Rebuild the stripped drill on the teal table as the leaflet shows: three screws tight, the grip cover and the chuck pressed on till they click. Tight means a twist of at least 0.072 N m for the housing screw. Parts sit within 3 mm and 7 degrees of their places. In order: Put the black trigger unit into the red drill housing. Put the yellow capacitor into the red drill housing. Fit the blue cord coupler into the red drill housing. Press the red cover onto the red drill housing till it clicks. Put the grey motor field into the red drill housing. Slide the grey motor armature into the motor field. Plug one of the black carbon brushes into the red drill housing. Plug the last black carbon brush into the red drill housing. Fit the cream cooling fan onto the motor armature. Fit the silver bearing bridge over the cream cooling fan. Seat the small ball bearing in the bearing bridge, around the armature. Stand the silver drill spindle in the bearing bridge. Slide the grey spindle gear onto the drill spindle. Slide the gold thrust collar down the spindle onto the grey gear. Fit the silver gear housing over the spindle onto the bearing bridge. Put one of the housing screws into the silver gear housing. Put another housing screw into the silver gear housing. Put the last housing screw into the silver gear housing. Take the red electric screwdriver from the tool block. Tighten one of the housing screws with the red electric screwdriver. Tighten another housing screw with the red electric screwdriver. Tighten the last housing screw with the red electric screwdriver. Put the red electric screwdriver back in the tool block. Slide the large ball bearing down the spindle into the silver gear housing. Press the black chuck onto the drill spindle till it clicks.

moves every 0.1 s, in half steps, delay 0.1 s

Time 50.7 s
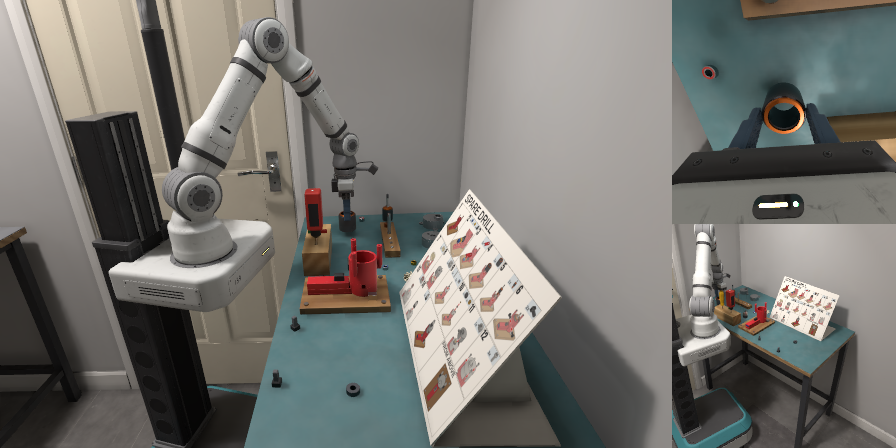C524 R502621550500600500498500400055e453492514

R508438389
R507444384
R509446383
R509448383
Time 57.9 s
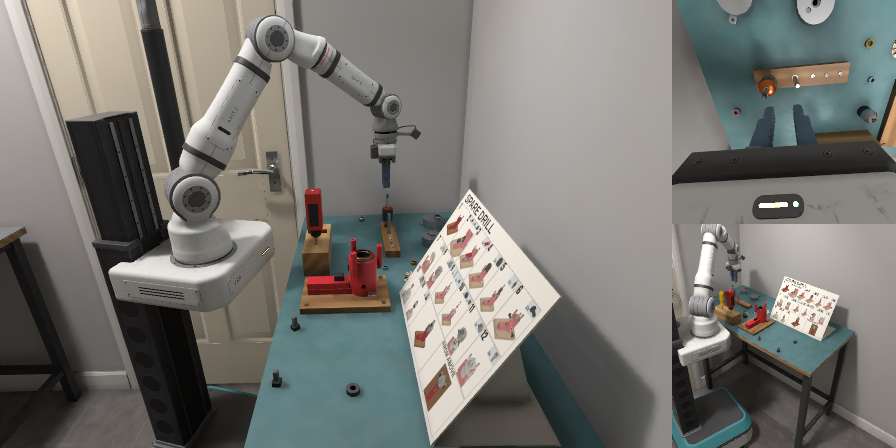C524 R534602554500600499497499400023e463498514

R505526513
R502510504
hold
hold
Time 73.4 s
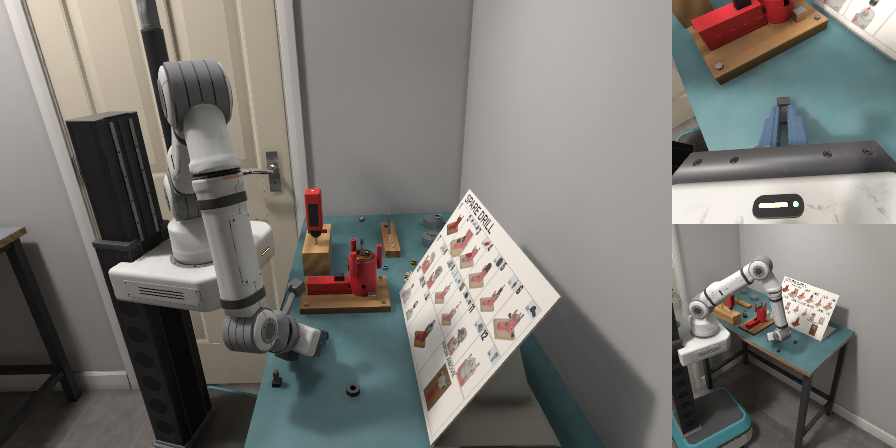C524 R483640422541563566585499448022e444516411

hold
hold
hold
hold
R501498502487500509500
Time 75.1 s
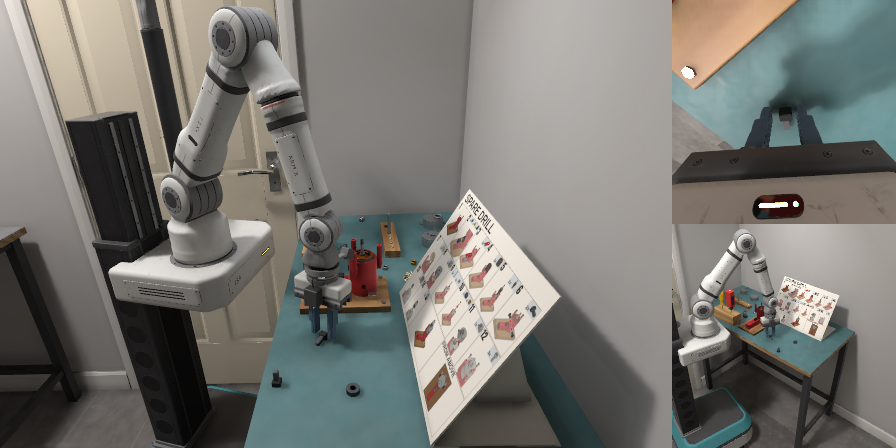C524 R485640426493599488585500448030e460496451

R502502499484500509500
hold
hold
hold
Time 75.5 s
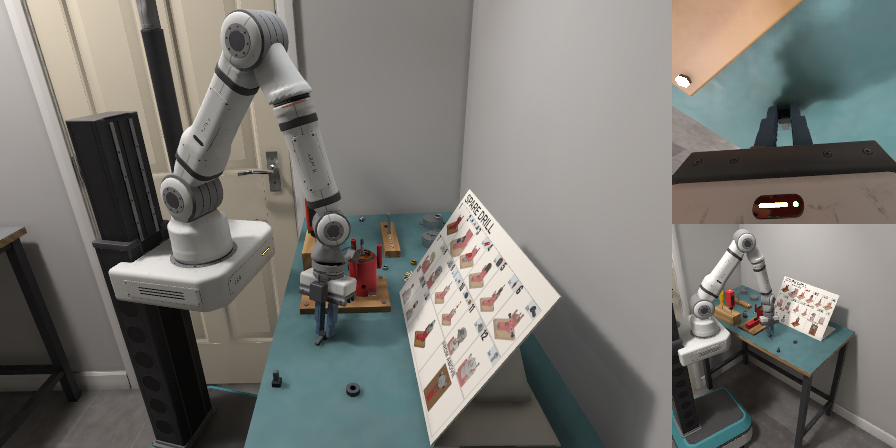C524 R486640426489598481585499448015e462497453

hold
R498478501498500501493
R499452503
R503420510500498500500
R508400519500496500500
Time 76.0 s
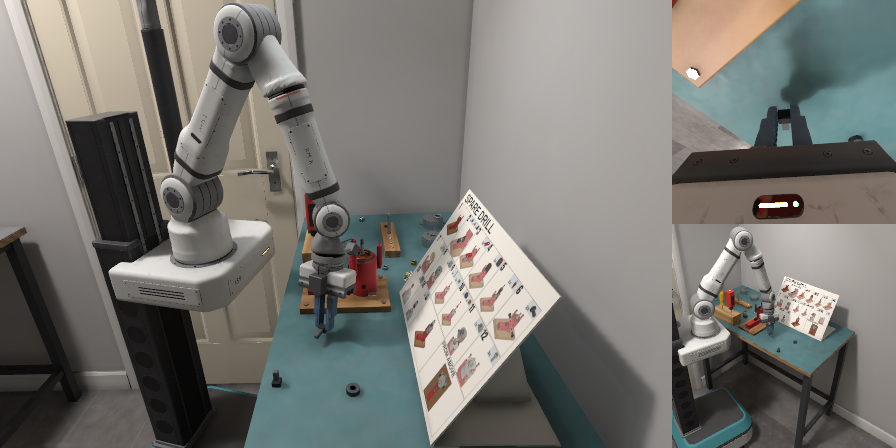C524 R486629427489598481586499449015e455491458

R515388535498492501500
R520390553497488504500
R528404571496482505500
R533420585496480505500
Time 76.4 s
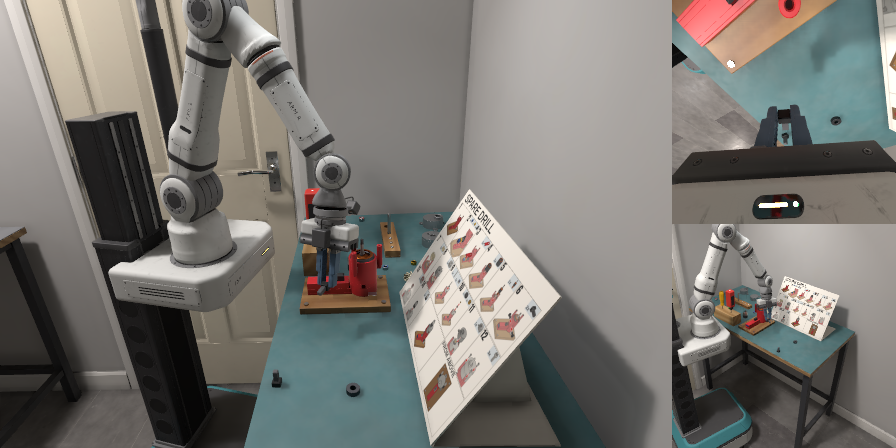C524 R490610437490597478590499456015e440482471

R538440598495476503500
R541456605493474504500
R543470608493474504500
R545480612493474504500
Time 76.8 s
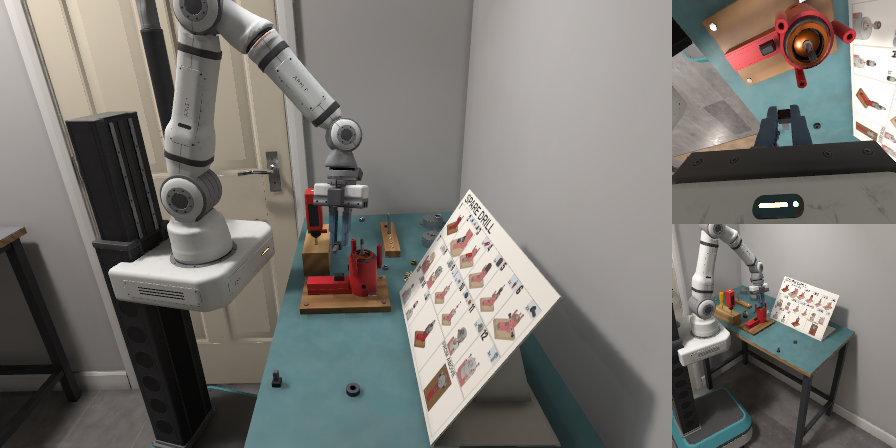C524 R499599461492595470597500474015e435480480

R545494615494472501500
R544508613494472501500
R541532603494474501500
R535556588494478501500
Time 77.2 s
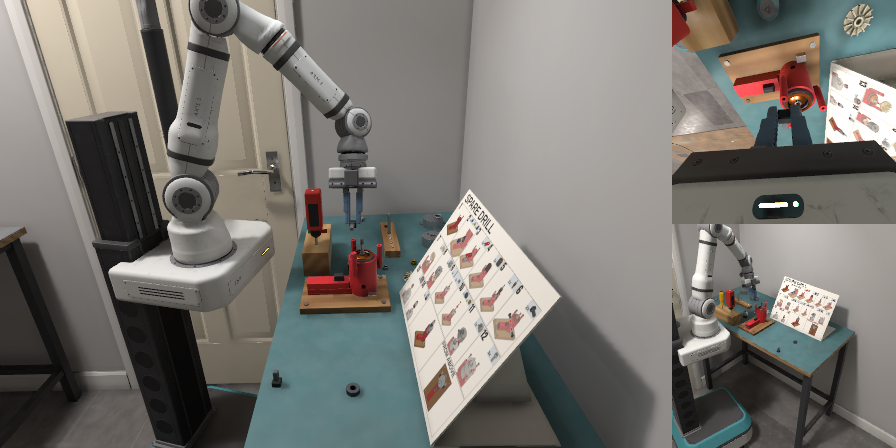C524 R506600480497593465600500490015e441482489

R523586558496486500500
R511608528
R503618501500498500500
R499610482502498499500
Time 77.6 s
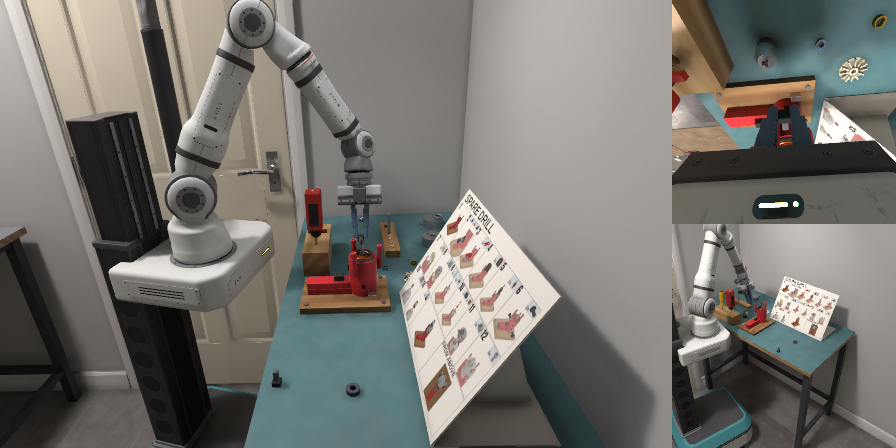C524 R509620488498593462600500497015e458490496

R499576469
R499540464
R498514476
hold
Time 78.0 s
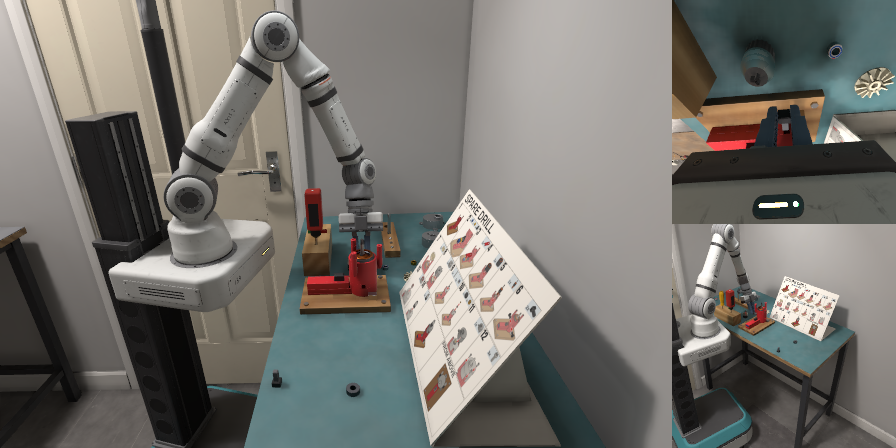C524 R509631482499593463600500497015e466495494

hold
hold
hold
R502500495
R501498490498498501500
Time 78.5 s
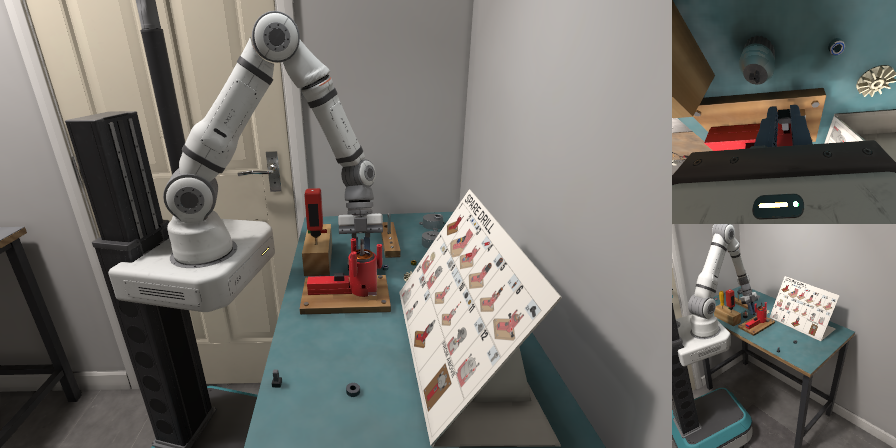C524 R509631481499593463600500497015e466495494

R500498488
R500500488
R500500488
R500500488
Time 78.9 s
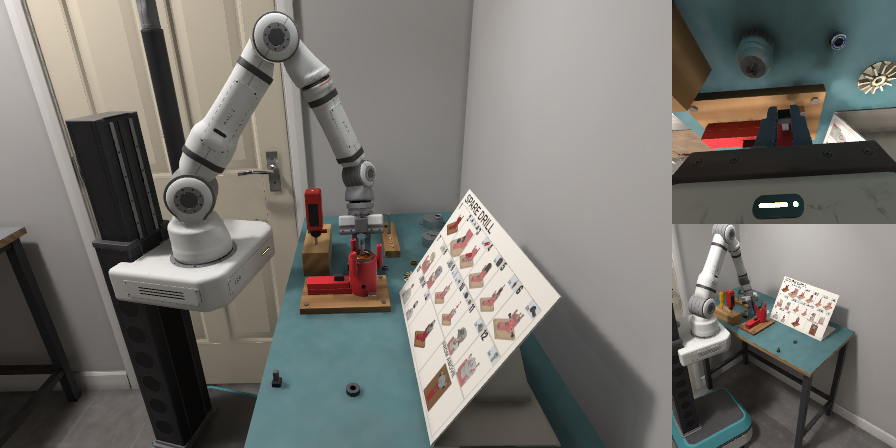C524 R509631479499593462600500498015e466495493

R499500489
R500500487
R500500487
R500500487
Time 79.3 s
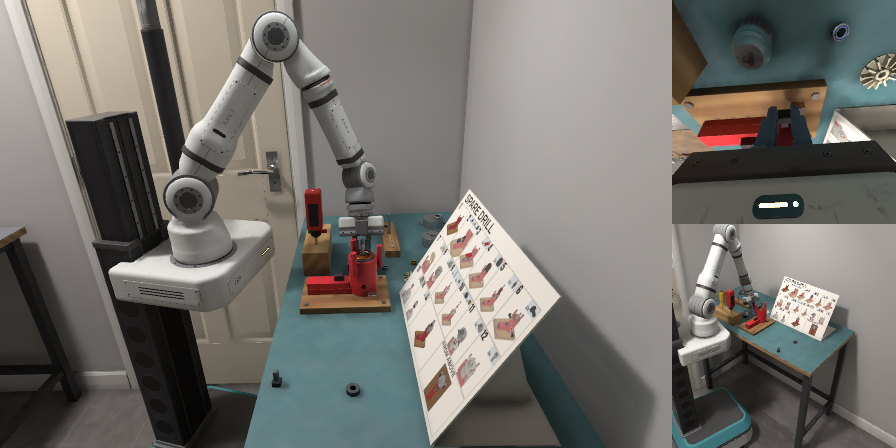C524 R509631477499593462600500498015e466495492

R499500489
R499500489
R500500491
hold
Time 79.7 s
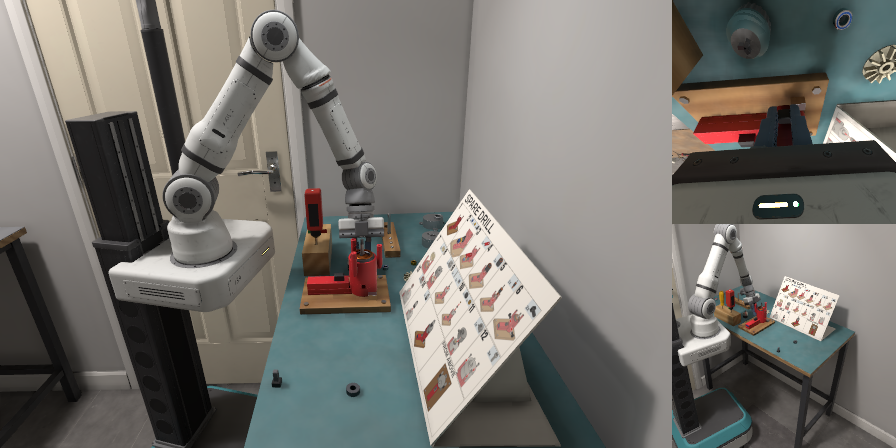C524 R509631475499593463600500498015e466495490

hold
R499500498500500500500
hold
hold
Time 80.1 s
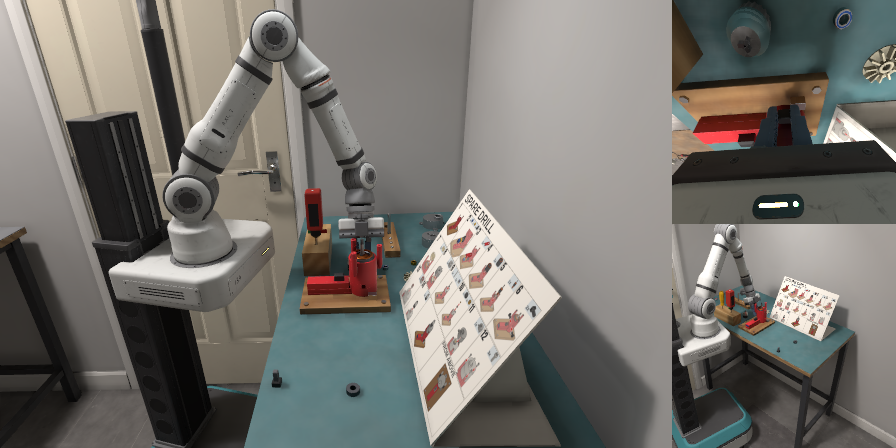C524 R509631475499593463600500498015e466495490

hold
R500500500500500500500
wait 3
R500500500500500500514
R500500500500500500511
hold
hold
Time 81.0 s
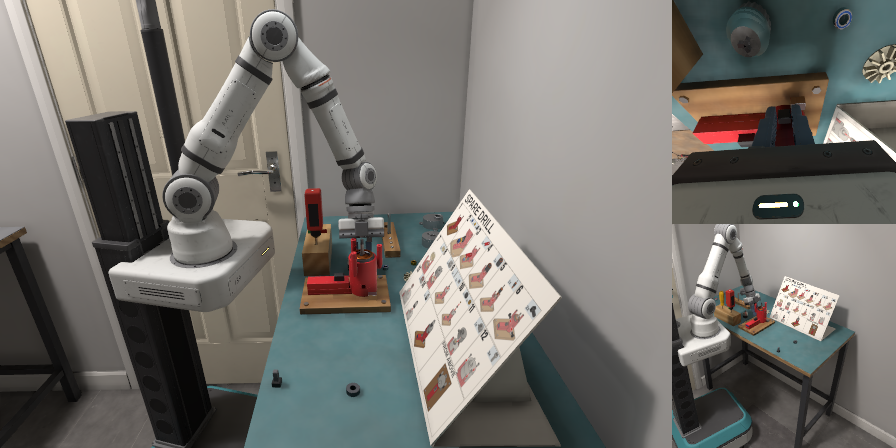C524 R509631475499593463600500498028e466495490

hold
hold
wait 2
R500492512
R499478523498500501500
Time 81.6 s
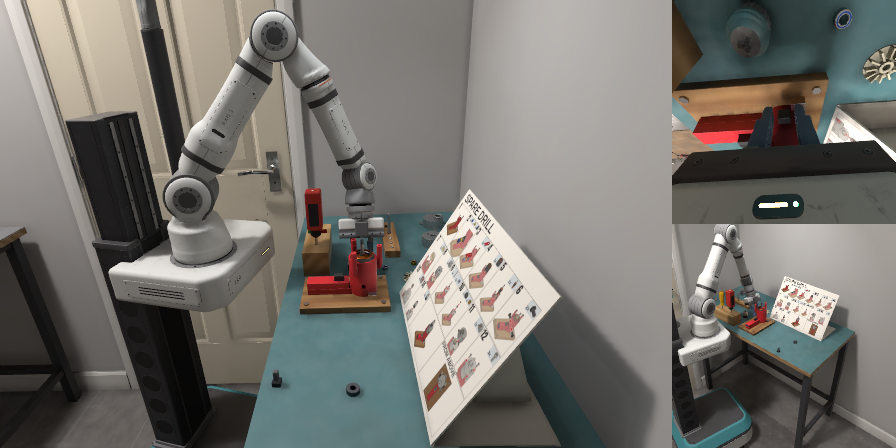C524 R509631475499593463600500498026e466494491

R500448534
R501420536
R502392524
R500380509502500499500
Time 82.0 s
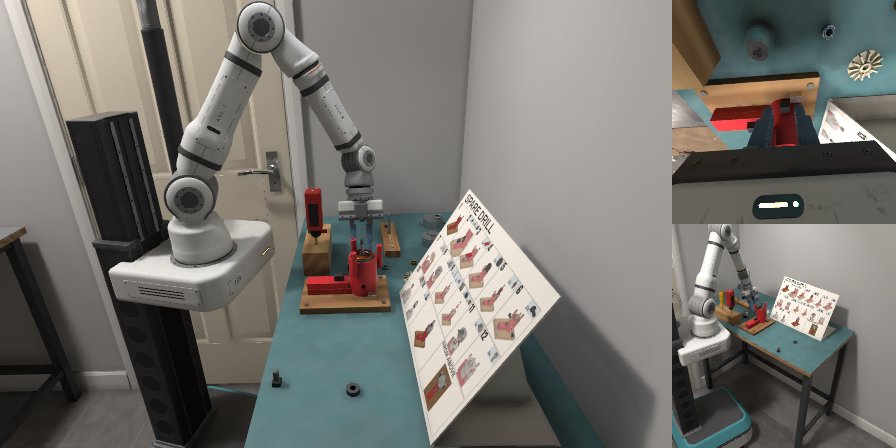C524 R509612482499593462600500498026e454488492

R491390484506502499500
R479410461513502500500
R464444431525502500500
R455474409534504500500
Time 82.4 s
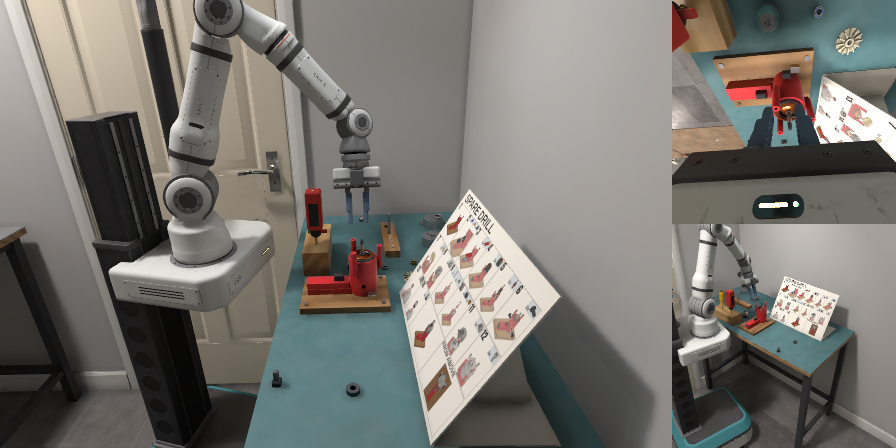C524 R506597475500596472600500498026e436480485

R450504395538504499500
R449520394540504499500
R450532395538502498500
R448536396538502498500
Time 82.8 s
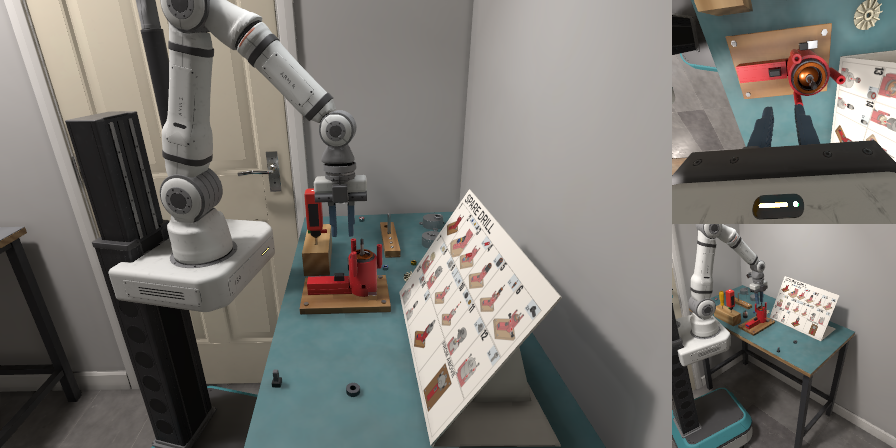C524 R495600453500600500600500495026e430479475

R448538396538502498500
R450540395538502498500
R450540395538502498500
R448540396538502498500
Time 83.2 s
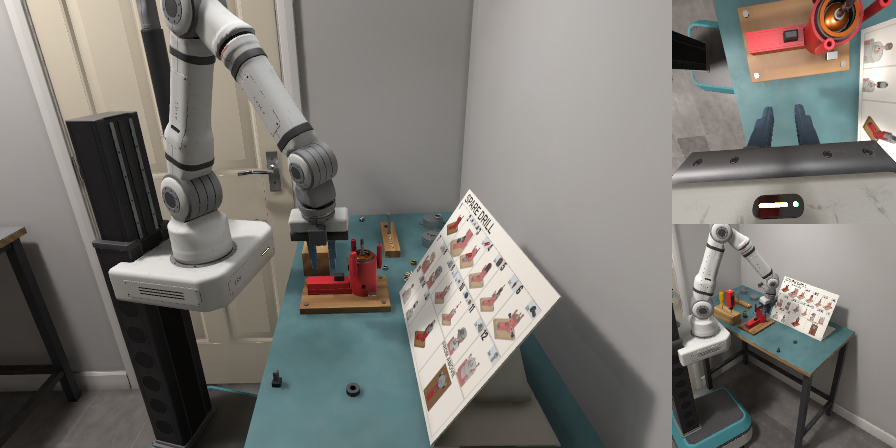C524 R483609429503595530600499492026e436483458

R448540396538502498500
R448540396538502498500
R448542396538504498500
R449544398538504498500
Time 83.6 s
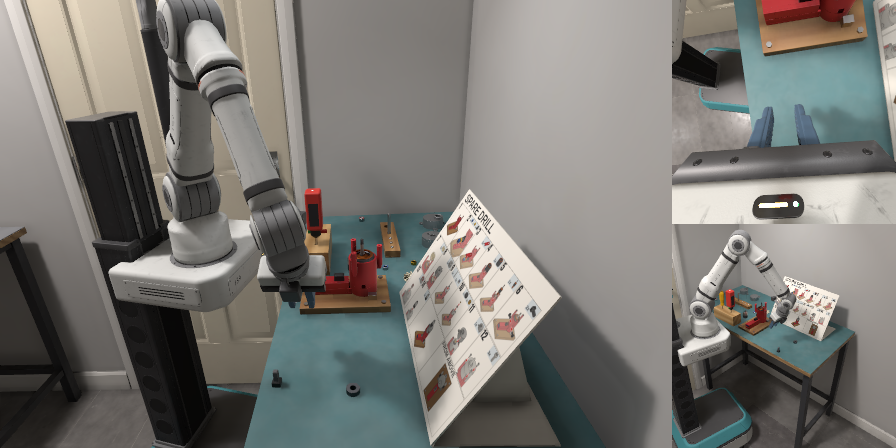C524 R474616410506585552600499490026e439495432

R452550403535502497500
R457554414530502497500
R470556441520502498500
R484550470511500499500
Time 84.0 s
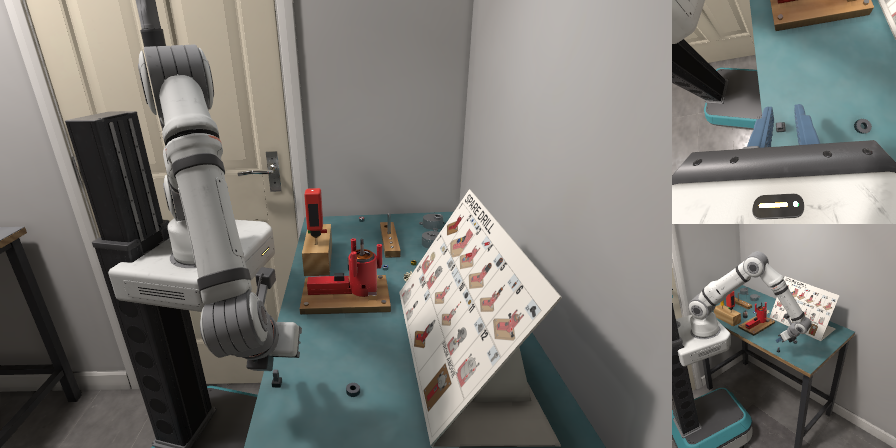C524 R465627393508572569599500488026e437514410

R495530491
hold
hold
hold
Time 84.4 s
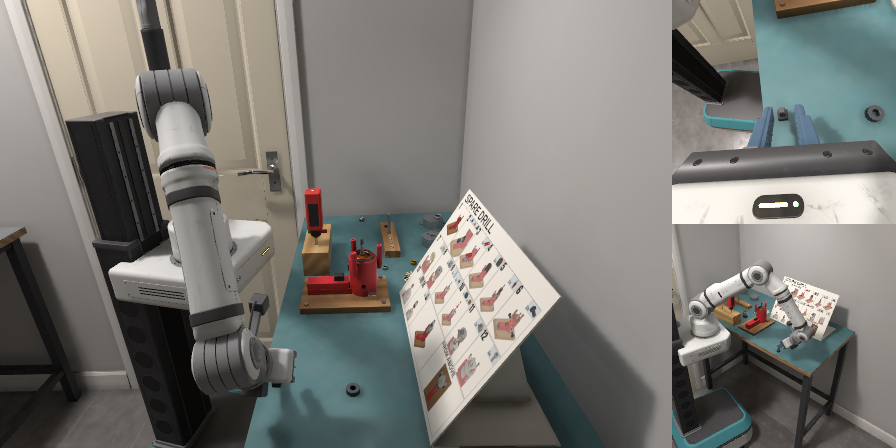C524 R465630392508571570599500489026e438518407

hold
R496518502
R496534505500498500500
R495536507
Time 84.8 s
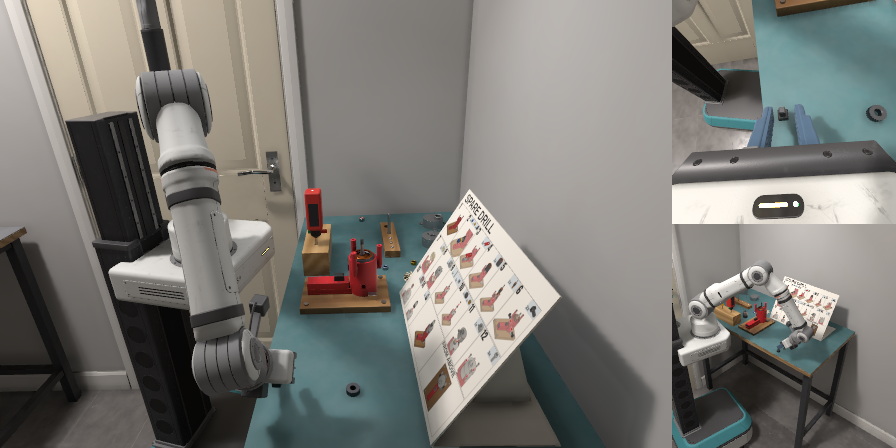C524 R464635392508571570599500489026e438520405

R499524510
R499512510
hold
R500502500
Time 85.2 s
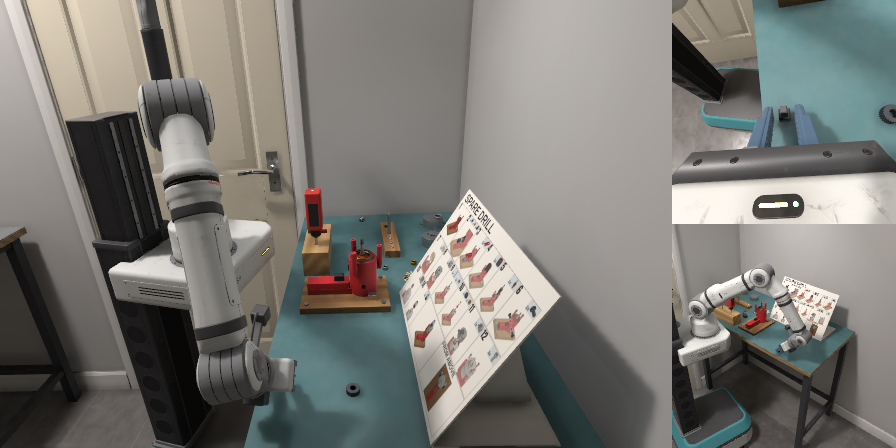C524 R464637394508571570599500490026e439521405

R499500498500500500474
hold
hold
hold
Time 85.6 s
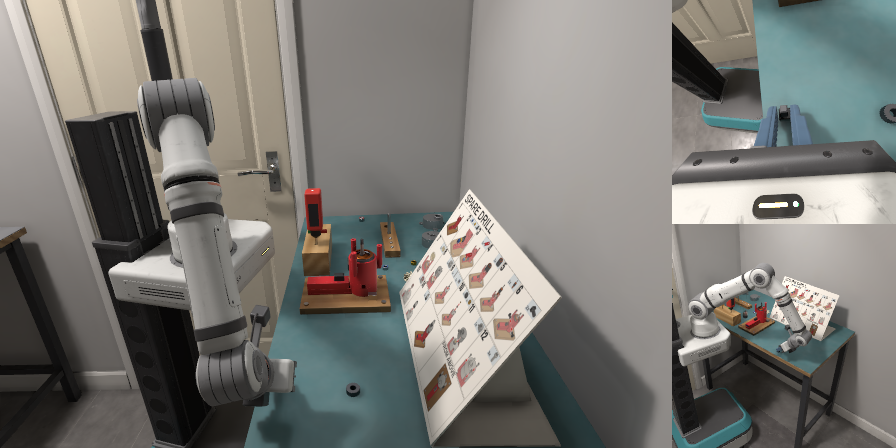C524 R464637394508571570599500490009e439521404

hold
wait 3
R503484501498500501500
R505468504492498502500
R514460517472498504500
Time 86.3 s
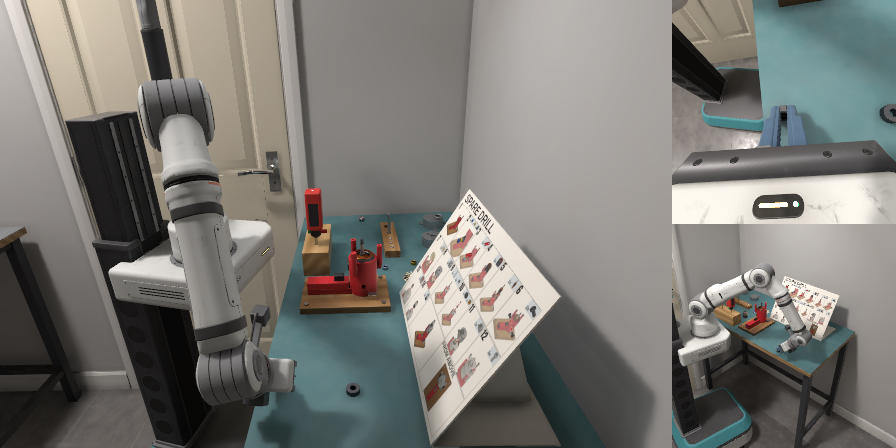C524 R464634394507573569600500490008e439518407

R524466532450498505500
R535480543430498506500
R539492547421496506500
R535500543426496506500
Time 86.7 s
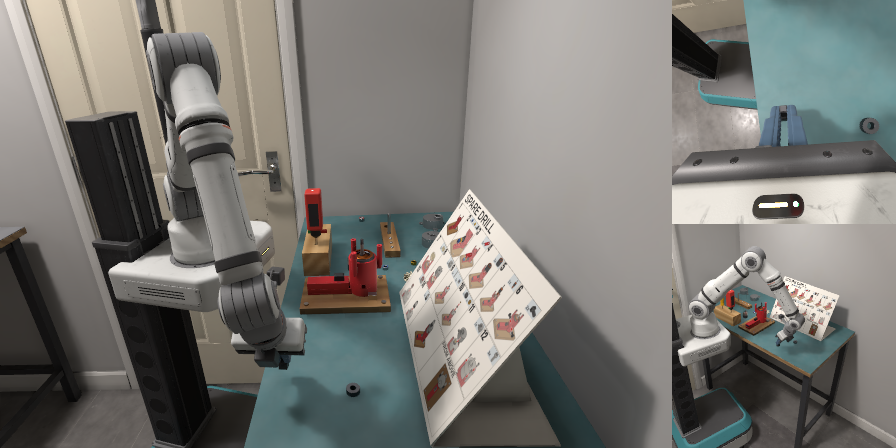C524 R471630402503595532600500492008e441499429

R531502536437496505500
R528504530443498504500
R525502525455498502500
R519500522466498500500
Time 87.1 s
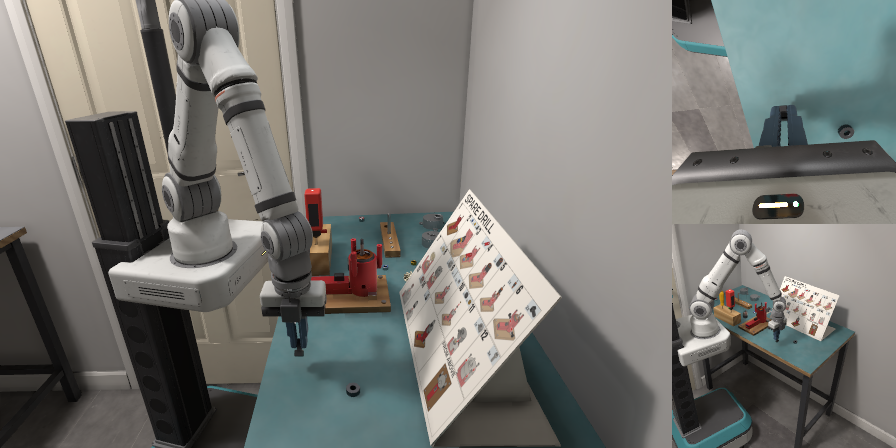C524 R476631408499600495600500494008e445491445

R513502516471500502500
R513502516471500502500
R514502517473500501500
R513502516471498502500
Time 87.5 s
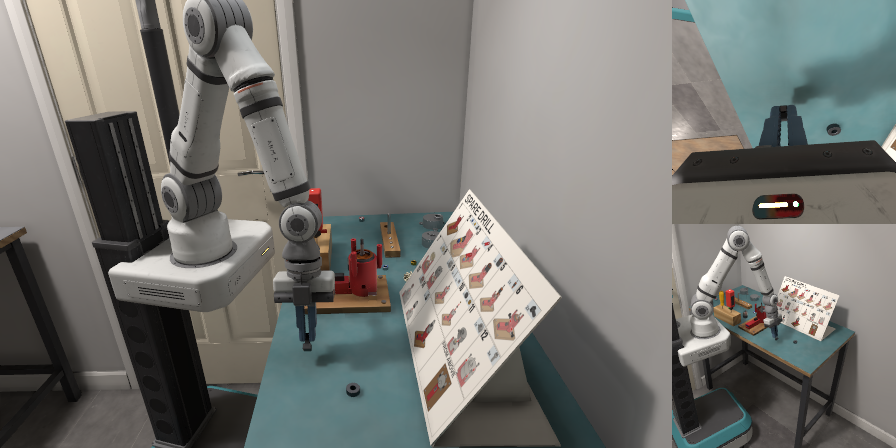C524 R479631412499596472600500495008e449490452

R514504517467498502500
R518506520462498502500
R521508522459500500500
R523510522459500500500
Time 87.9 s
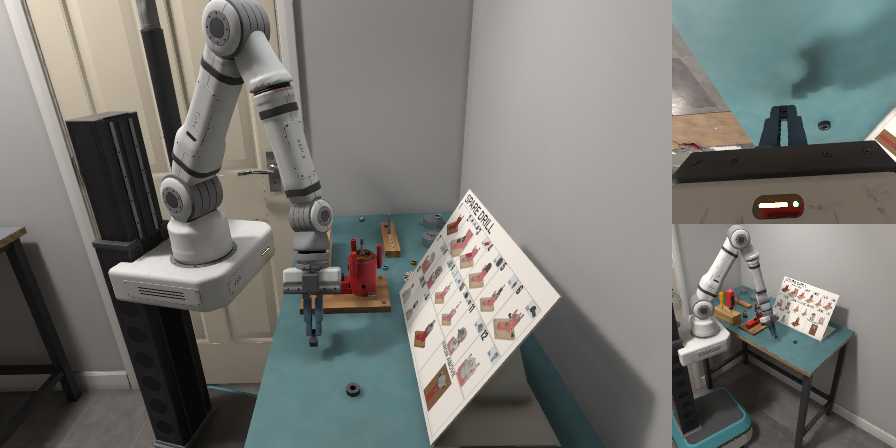C524 R482632416498588452600501496008e459493458

R520520521460498501500
R518532520464498501500
R512534514475498500500
R506526506
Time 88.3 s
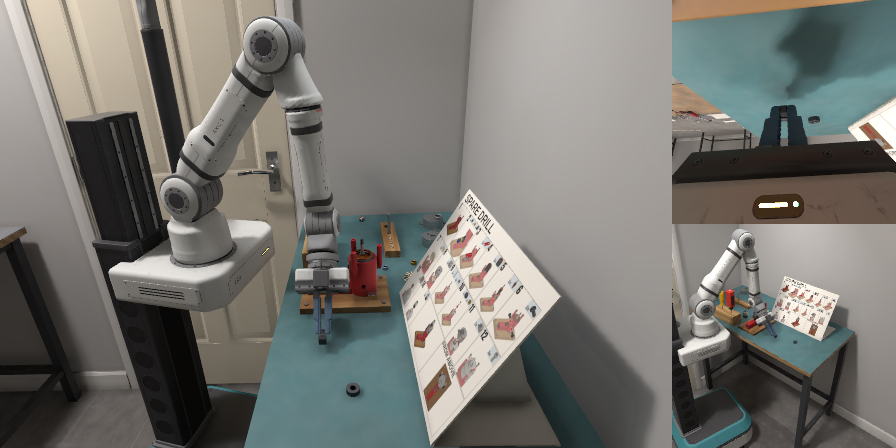C524 R486637420498572431600500497008e475504465

R500514500
R499506498500500500522
R500502500
hold
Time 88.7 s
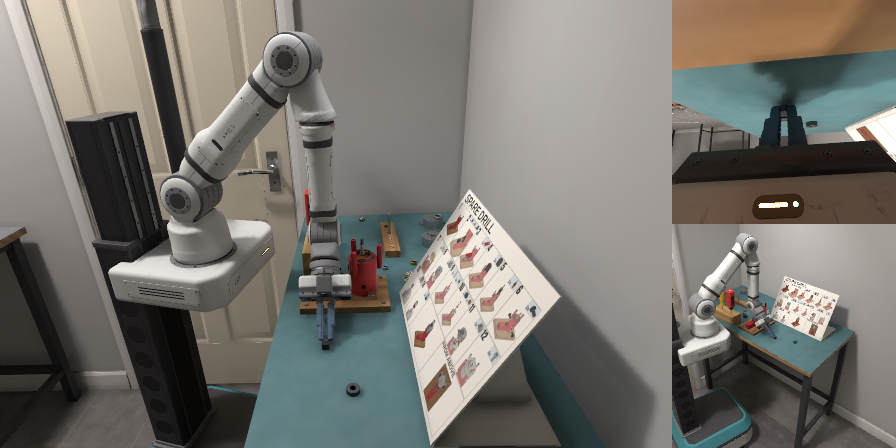C524 R487640420498570429600500497009e478506465

hold
hold
hold
hold
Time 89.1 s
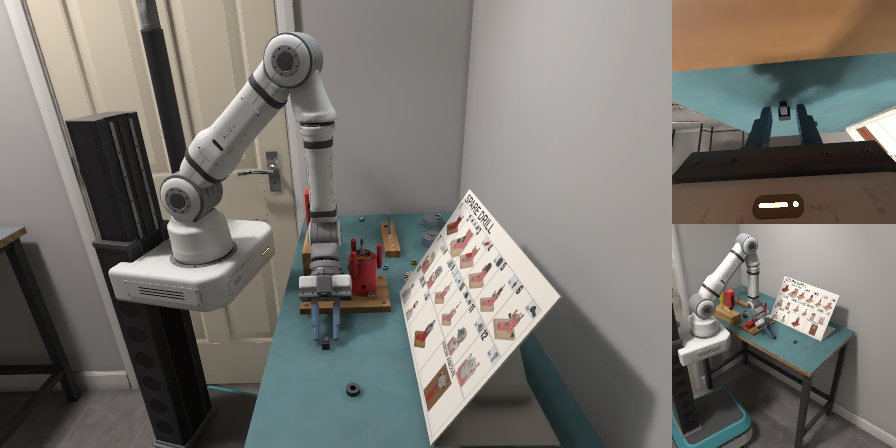C524 R487640420498570429600500497030e478506465

hold
R499498498516500500500
R500498496533500498500
R499496494542502498500
R499498494545502498500
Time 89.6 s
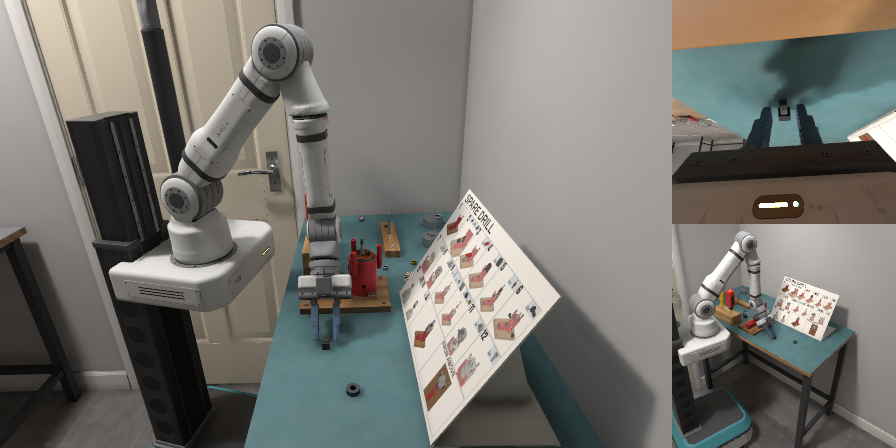C524 R486639419498584446600500497030e470500460

R500498496547500499500
R500498496545500498500
R502498495538500498500
R503500496529500498500
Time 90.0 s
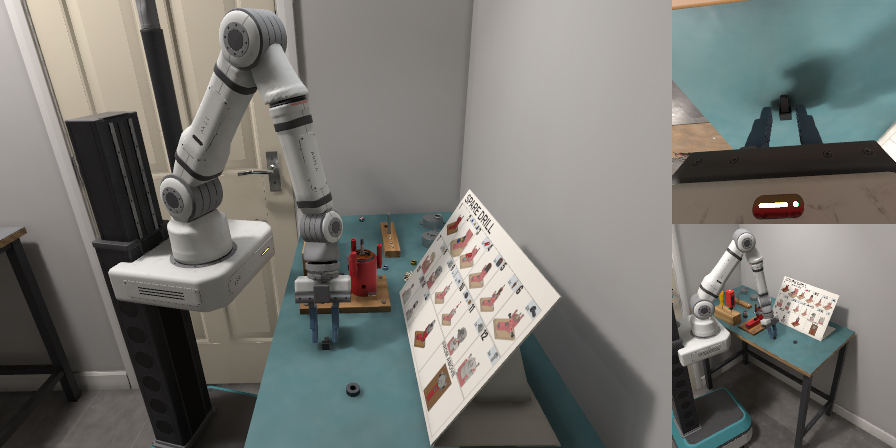C524 R487639418499596472600500496030e460496452

R500502496524498498500
R500500496524498498500
R500500496525500500500
R501500497527500499500
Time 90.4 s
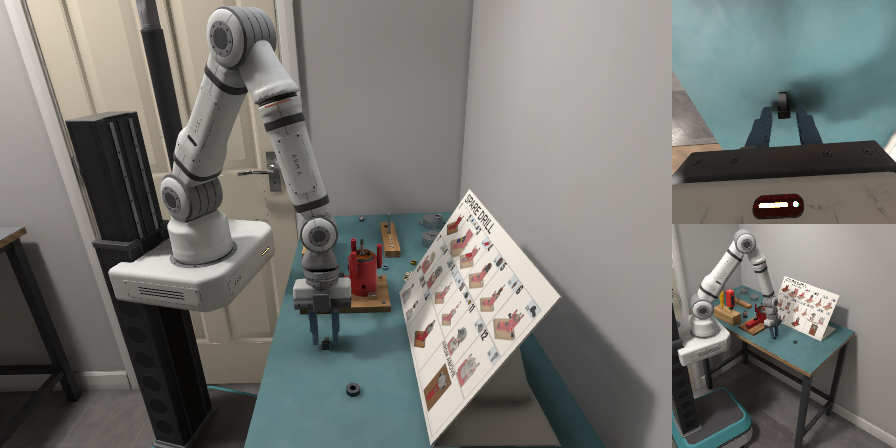C524 R486639417500599489600500496030e457496447

R499502498530500500500
R500504496540500499500
R502504495551500497500
R503504494548500496500
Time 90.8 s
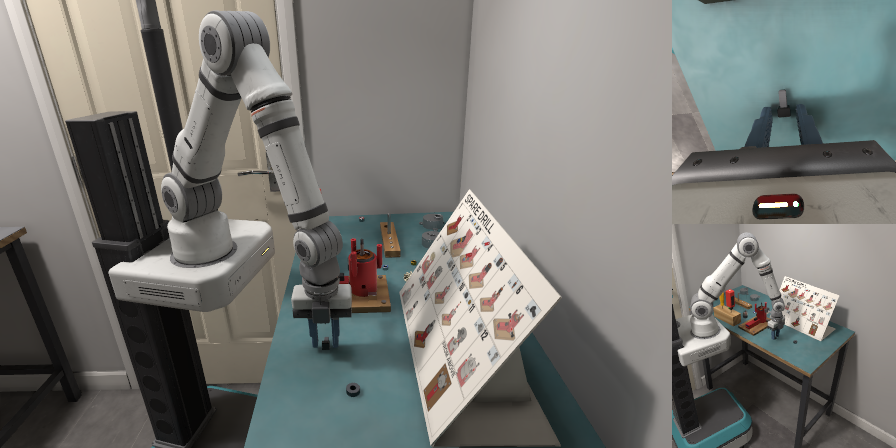C524 R486640416500599514600500496030e455499438

R503502496535498497480
R500500500518498499500
R498500501507500501500
hold
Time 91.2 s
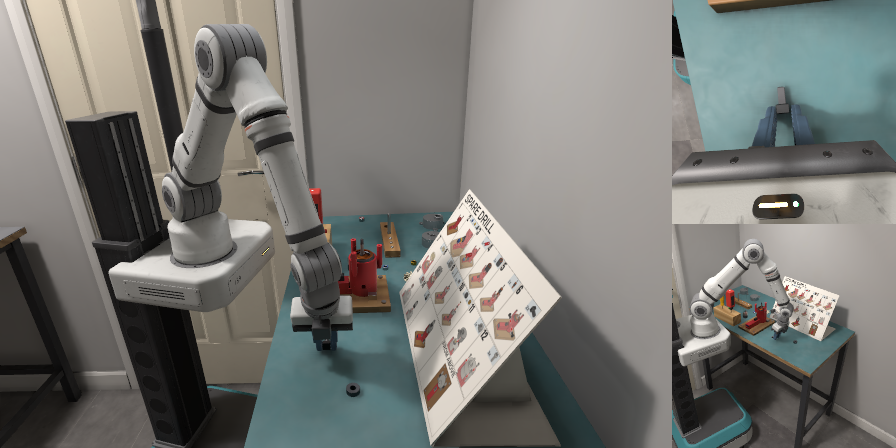C524 R487640416501595530600500497015e455503432

hold
hold
R505484504500500500493
R510468510502500499500
R528460530506500499500
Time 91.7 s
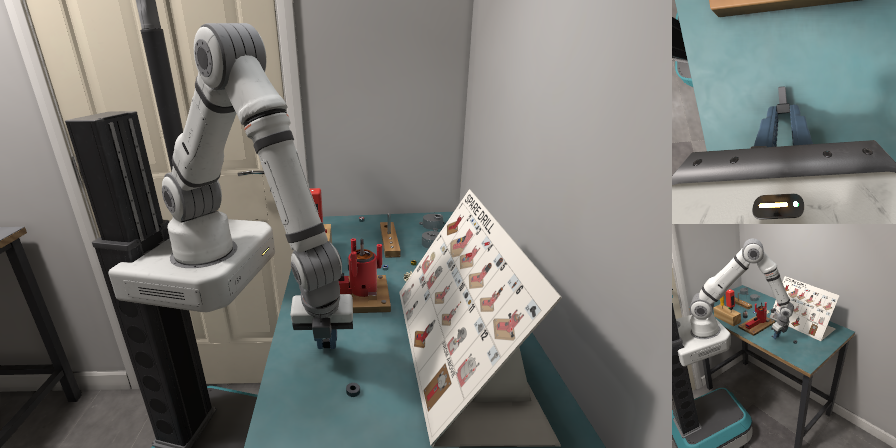C524 R488637417501595530600500497015e454501434

R548466554512500500500
R568476570514500501500
R574484581516500500500
R568490583517500498500
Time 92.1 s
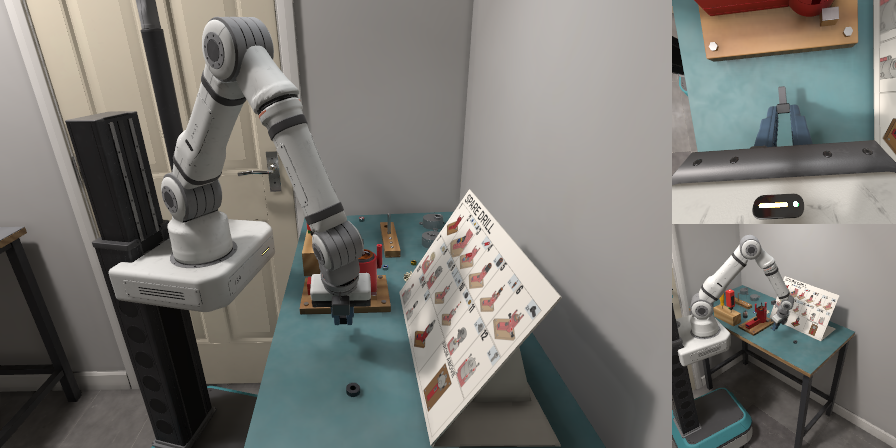C524 R500632430501592538600501497015e459501441

R559492582515500499500
R540494569
R522496552504500500500
R506498528
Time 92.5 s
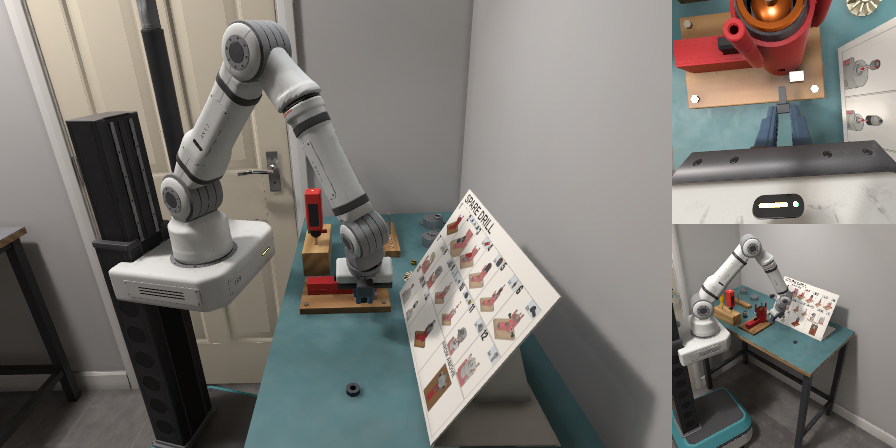C524 R508631444501590545600501497015e464501446

R500500509
hold
hold
hold
R497500504499502498500
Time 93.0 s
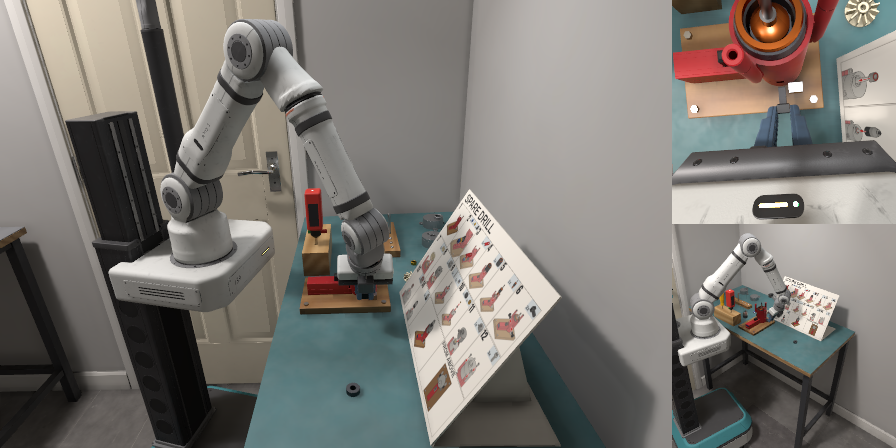C524 R508631446501589545600500497015e464501447

R498500508497502499500
R497500511
R498500513
R500500512
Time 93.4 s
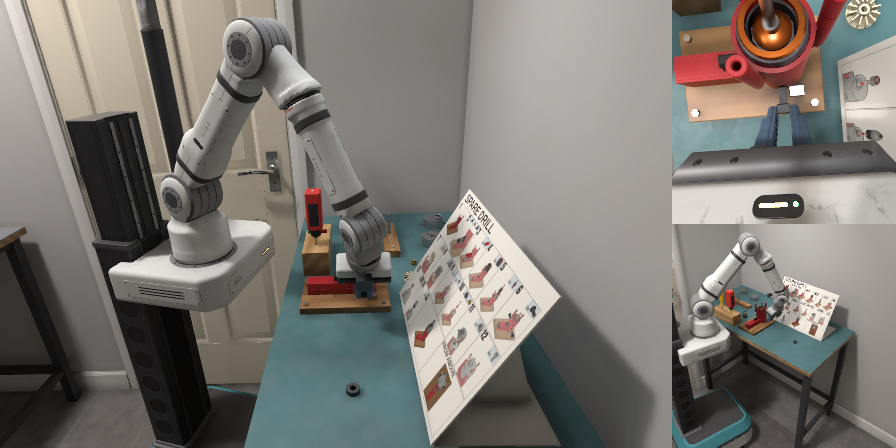C524 R508631447502590544600500496015e464500448

R500500513
R501500515
R500500513
R500500512
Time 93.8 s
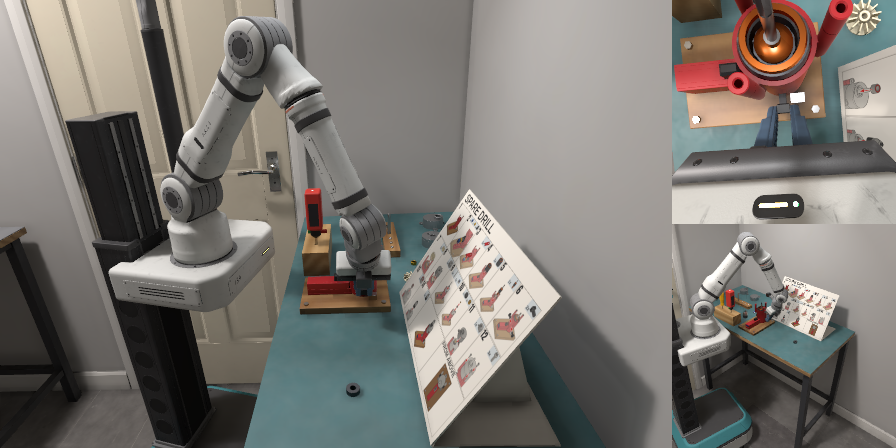C524 R508631450502590544600500496015e464500450

R500500512
R500500512
R500500513
hold
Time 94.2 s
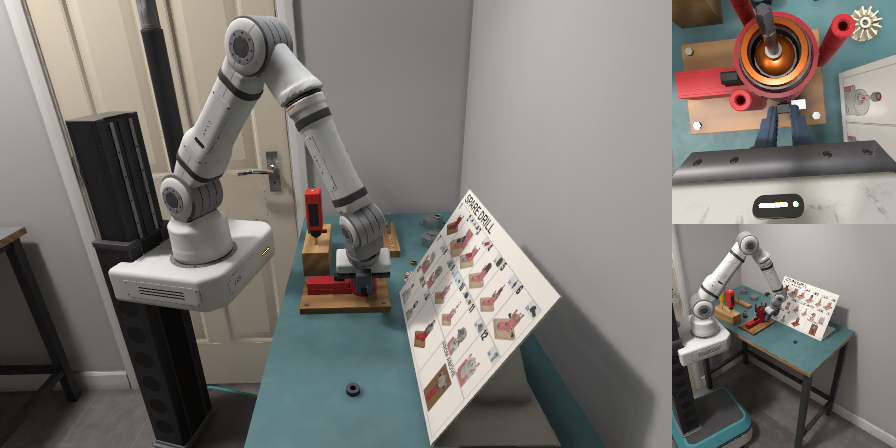C524 R508631452502590544600500496015e464499451

R500500504
hold
hold
R500500500500500500500
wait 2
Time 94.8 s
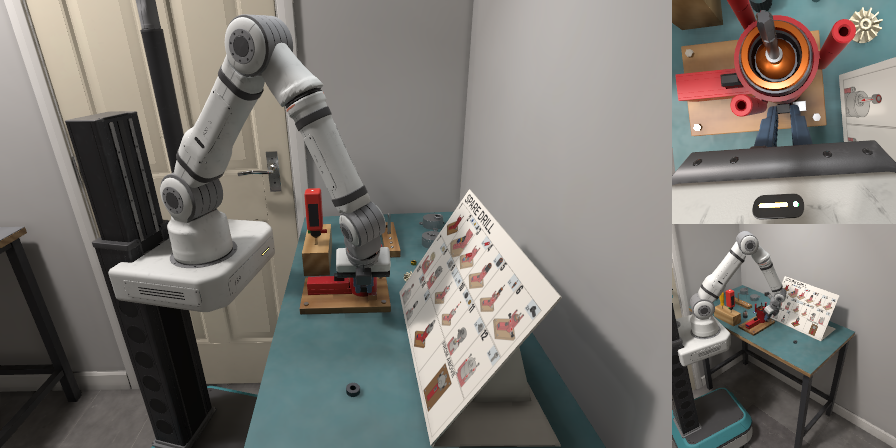C524 R508631452502590544600500496015e464499451

hold
R500500500500500500514
R500500500500500500511
hold
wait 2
